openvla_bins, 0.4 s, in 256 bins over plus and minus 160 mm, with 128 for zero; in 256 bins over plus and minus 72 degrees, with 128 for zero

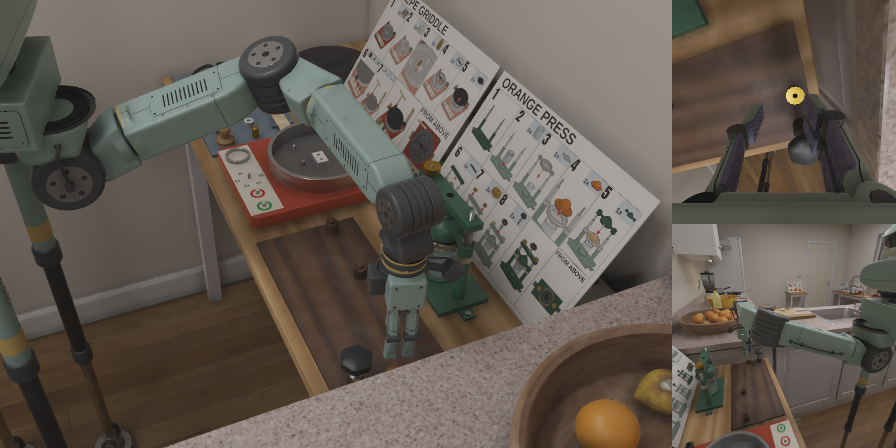R 90 163 1108, -2 75 66, 11 66 -75, 48. Base. Camera 947, 1 -76 -65

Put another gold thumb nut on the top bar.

129 149 131 128 110 113 102 128 128 128
